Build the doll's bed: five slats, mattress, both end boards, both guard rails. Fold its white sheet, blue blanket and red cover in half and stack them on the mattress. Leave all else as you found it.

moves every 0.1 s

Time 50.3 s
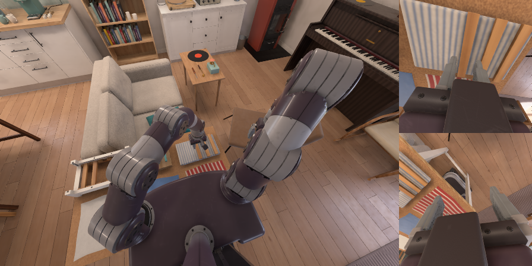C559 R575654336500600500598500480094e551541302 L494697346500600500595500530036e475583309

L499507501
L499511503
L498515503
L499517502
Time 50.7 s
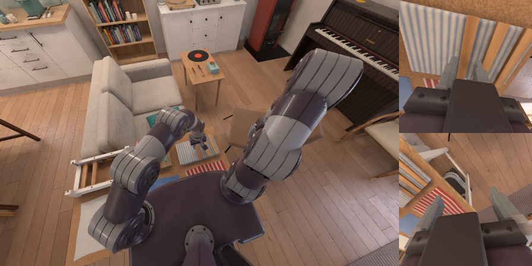C559 R575654336500600500598500480094e551541302 L494702347500600500595500530036e475588311

L499516500
L499513499
L499509499
L499504499
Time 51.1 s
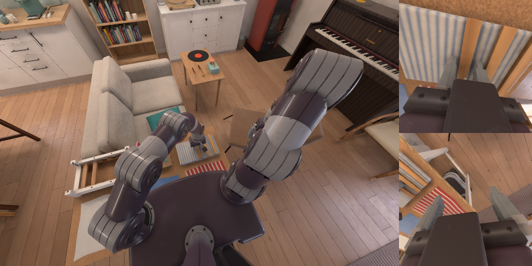C559 R575654336500600500598500480094e551541302 L494708347500600500595500530036e476593312

L500501499
hold
hold
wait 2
L498499499
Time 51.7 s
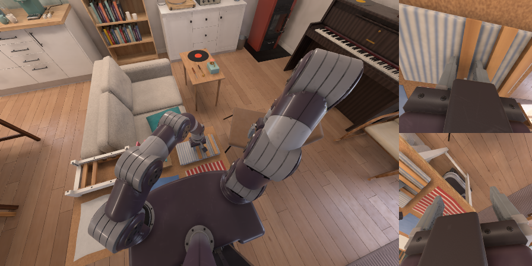C559 R575654336500600500598500480094e551541302 L494708347500600500595500530036e476594312

hold
hold
hold
L499499499500501500464
hold
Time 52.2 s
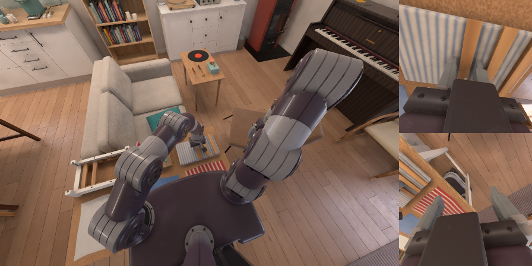C559 R575654336500600500598500480094e551541302 L494708347500600500596500529036e476593312

L500499499500500500500
hold
hold
hold
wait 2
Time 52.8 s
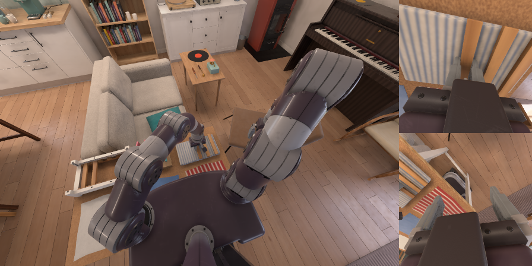C559 R575654336500600500598500480094e551541302 L494708347500600500596500530021e476594312

L499489499
L499477498
L496467498
L491462496
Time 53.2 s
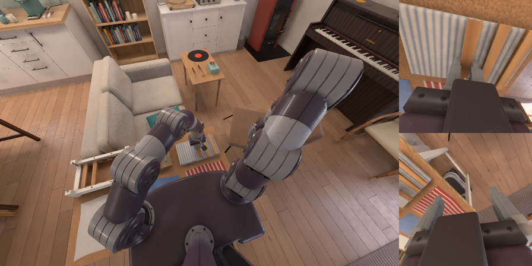C559 R575654336500600500598500480094e551541302 L494702347500600500596500530021e475586310

L480463493
L469467490
L461473488
L456477486
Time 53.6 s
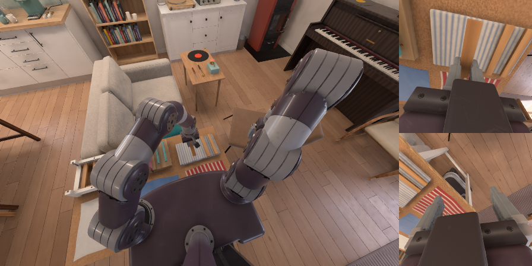C559 R575654336500600500598500480094e551541302 L484688345501600501596499530021e466572307

L454479485
L454479485
L454480486
L454480486
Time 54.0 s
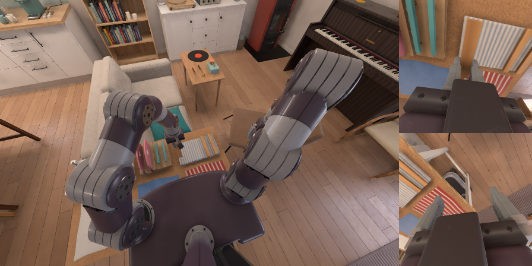C559 R575654336500600500598500480094e552541302 L463678338501600500596499530021e454561302

L454482485
L453485485
L453489486
L452492486
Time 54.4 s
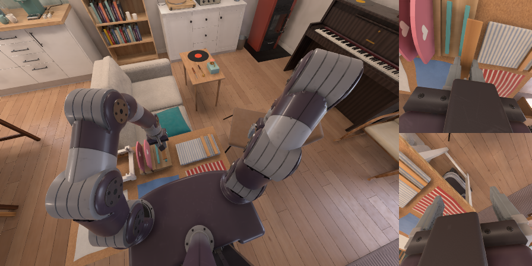C559 R575654337500600500598500480094e552541302 L443671333501600500596499530021e443555296

L451496486
L451498485
L450499486
L450500485500500500500
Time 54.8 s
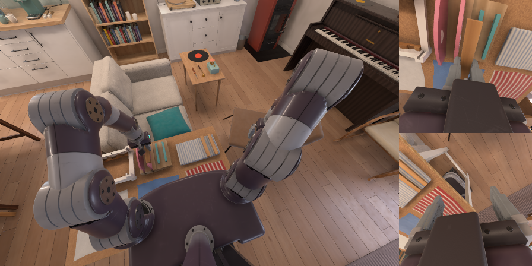C559 R575654337500600500598500480094e552541302 L423670327500600500596500530021e431553293

L450500485
L450500486
L450500486
L450499486
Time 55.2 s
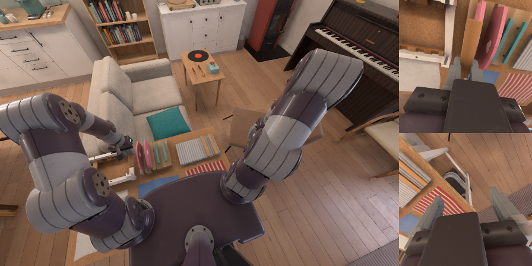C559 R575654337500600500598500480094e552541302 L402671322501600500596499529021e419554289

L450499486
L450500486
L449501485
L449503486
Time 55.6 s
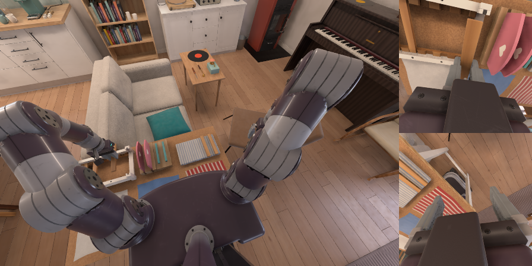C559 R575654337500600500598500480094e552541302 L381671316501600500596499529021e407557286

L452508487
L455514488
L459522489
L462530490
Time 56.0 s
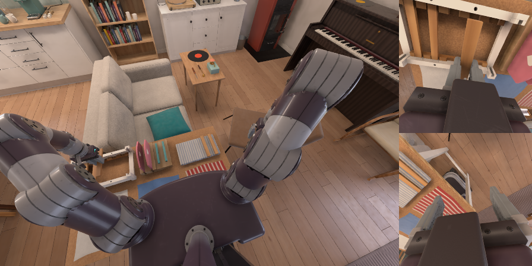C559 R575654337500600500598500480094e552541302 L362677311501600499596499529021e395565284

L472536493
L482538495
L492533497
L498526498
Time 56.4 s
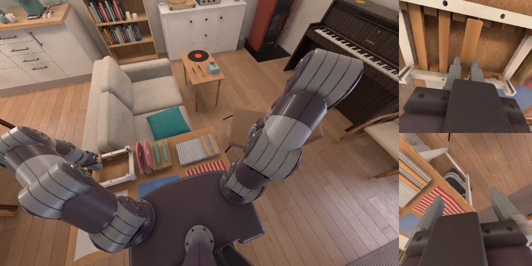C559 R576654337500600500598500480094e553541302 L354692309501600499596500529021e387578286

L500514499
L500504499
hold
hold
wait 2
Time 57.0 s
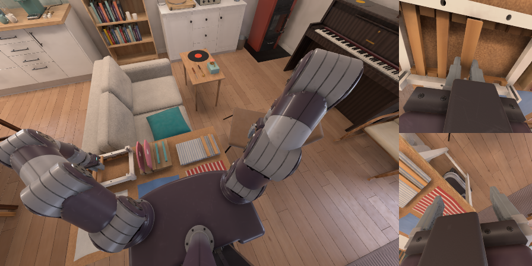C559 R575654337500600500598500480094e552541302 L353696309500600499596500530021e386581286

hold
L501499500
hold
L501499499
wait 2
L501500499
L501502500
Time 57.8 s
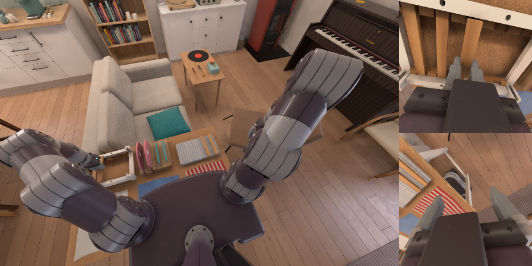C559 R575654337500600500598500480094e552541302 L354696309500600499596500530021e386581286

L501504500
L501504499
L501504499
L500504499
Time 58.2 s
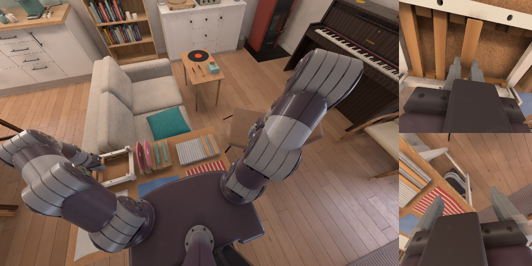C559 R575654337500600500598500480094e552541302 L354698309500600499596500530021e386583287

L500505500
L501505499
L501505499
L500504499
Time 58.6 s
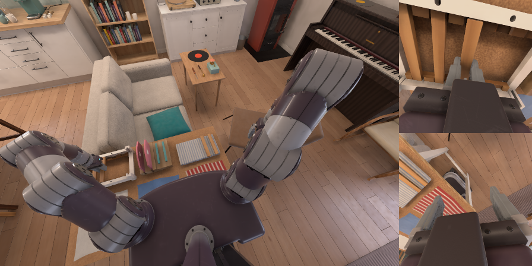C559 R575654337500600500598500480094e552541302 L354701309500600499596500530021e385585287

L500504499
L501504499
L501505499
L501505499
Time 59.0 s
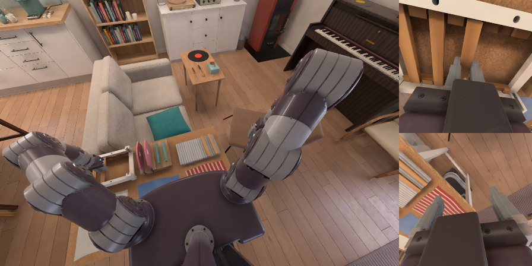C559 R575654337500600500598500480094e552541302 L354703309500600499596500530021e385587288

L500505499
L500504499
L500504499
L501505499
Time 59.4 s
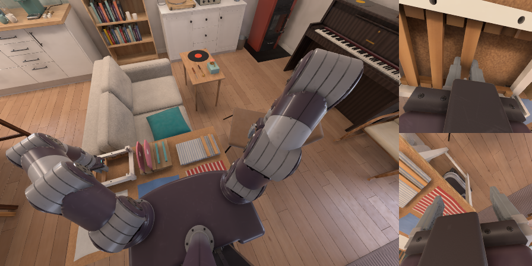C559 R575654337500600500598500480094e552541302 L354705309500600499596500530021e384589288

L500499499
L501499499
L500499500
hold
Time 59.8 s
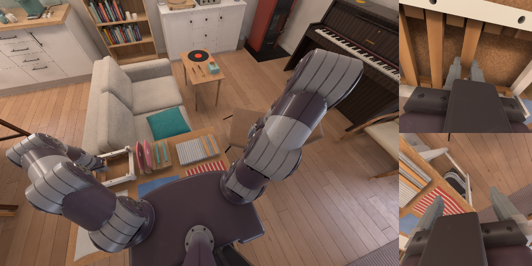C559 R576654337500600500598500480094e552541302 L354705309500600499596500530021e384589288

hold
hold
L500499499500500500515
hold
hold
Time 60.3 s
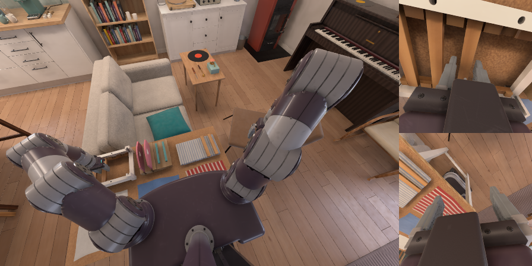C559 R575654337500600500598500480094e552541302 L354705309500600499596500530036e384589288

hold
L501489499
L501477500
L503464500
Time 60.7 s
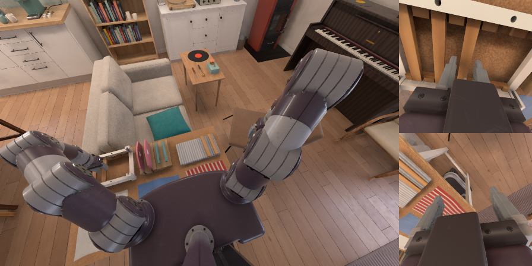C559 R576654336500600500598500480094e552541302 L354699309500600500596500530036e385585287

L506458500
L513456502
L522459505
L531465507
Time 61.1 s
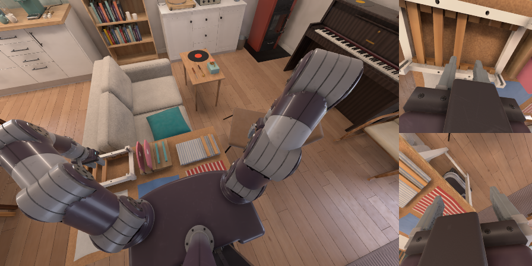C559 R575654337500600500598500480094e552541303 L360681311499600500596501530036e392570285

L538470509
L543475510
L545481510
L548489511
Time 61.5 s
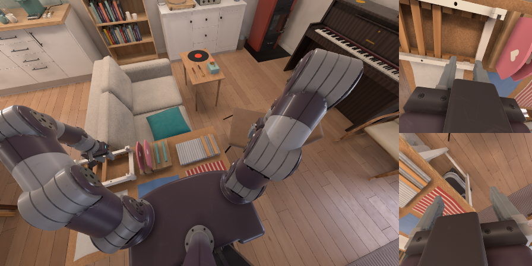C559 R575654337500600500598500480094e552541302 L378672316499600500596501530036e405559286

L548495511
L549497512
L550499512
L551500512
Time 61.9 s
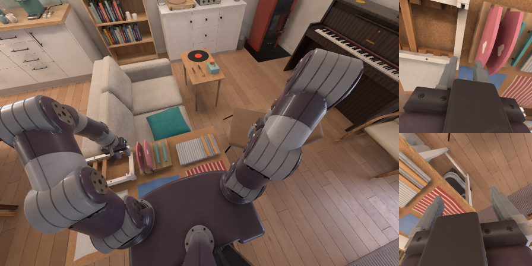C559 R575654337500600500598500480094e552541302 L397671320499600499596501530036e417555289

L549500512
L550500511
L550499512
L550499512
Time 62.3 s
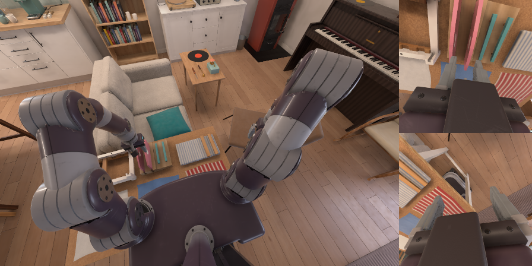C559 R575654337500600500598500480094e552541302 L420671327499600500596501530036e428554292

L550500512
L549501512
L549502513500500500500
L549504512
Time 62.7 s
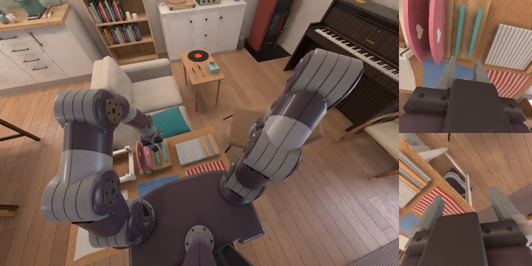C559 R575654337500600500598500480094e552541302 L441672332498600499596502530036e441555296

L549506512
L549508512
L549509513
L548510513
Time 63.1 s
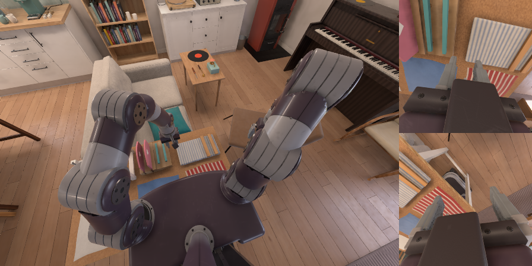C559 R575654337500600500598500480094e552541302 L462675338499600499595502530036e453559300

L548511512
L548511512
L549510512
L549510512
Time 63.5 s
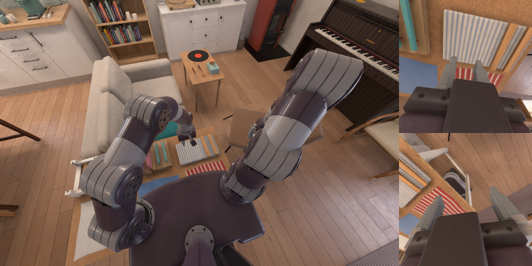C559 R575654336500600500598500480094e551541302 L482680343499600499595501530036e465567304

L549511513
L549513513501500499500
L549515512
L538520509
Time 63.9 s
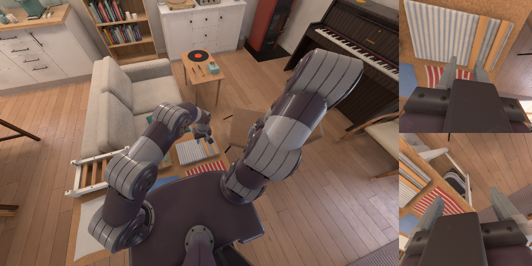C559 R575654336500600500598500480094e551541302 L503686349499600499595501530036e477578306

L525524506
L512526502
L504524500
L501515499
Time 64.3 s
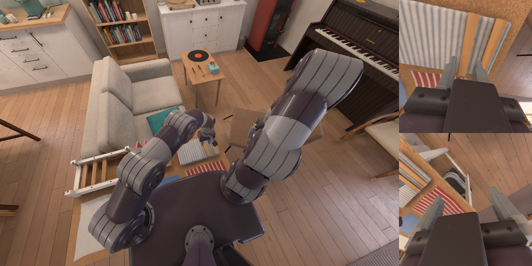C559 R575654336500600500598500480094e551541302 L507696350499600499595501530036e481588309

L500505499
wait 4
L499499499
hold
hold
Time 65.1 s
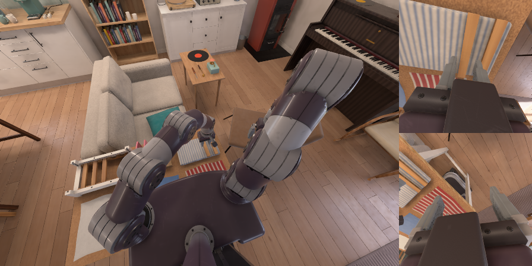C559 R575654336500600500598500480094e551541302 L507697350500600500595500530036e481589309

L499503500
L499507501
L498511502
L498515502
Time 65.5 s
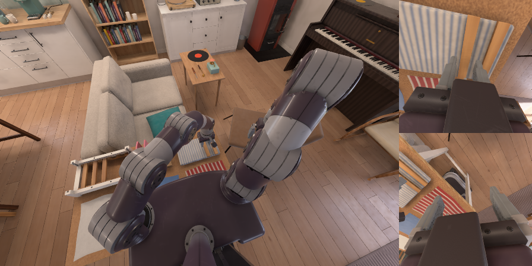C559 R575654336500600500598500480094e551541302 L507701351500600500596500530036e482592310

L499516502
L499516500
L499513500
L499510499
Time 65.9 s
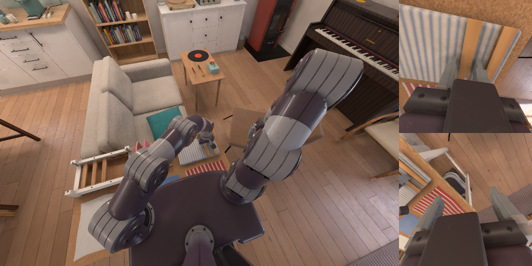C559 R575654336500600500598500480094e551541302 L506707351500600499595500530036e482599311

hold
hold
L500499499
hold
L500499499500500500464
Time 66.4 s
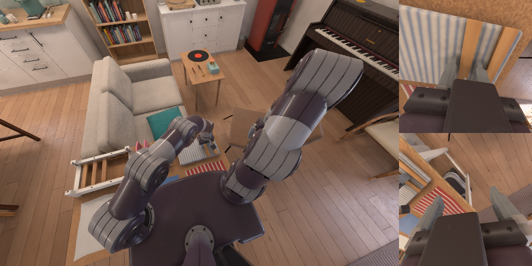C559 R575654336500600500598500480094e551541302 L507708352500600500595500530036e482600311

hold
L499499499
hold
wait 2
L500489499
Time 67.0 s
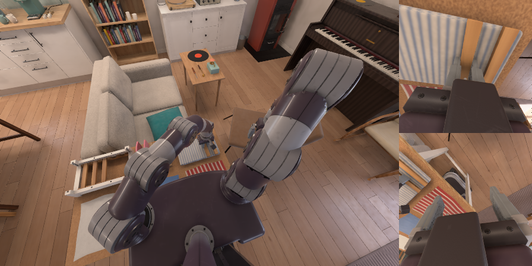C559 R575654336500600500598500480094e551541302 L507708352500600500595500530021e482600311

L499477499
L496467498
L491463496
L480465493
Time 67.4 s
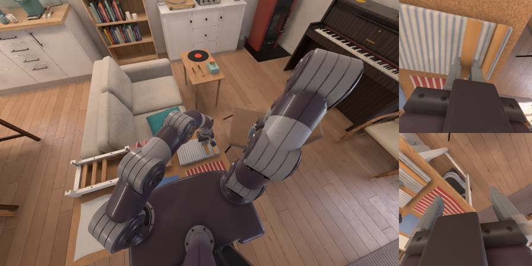C559 R575654336500600500598500480094e551541302 L505696351500600500595500530021e480589309

L469470490
L460476487
L455481485
L452483484
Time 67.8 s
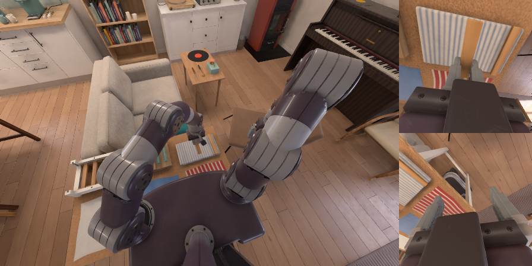C559 R575654336500600500598500480094e551541302 L492687347501600500596499530021e471574306

L453483484
L453483484
L453483485
L453483485
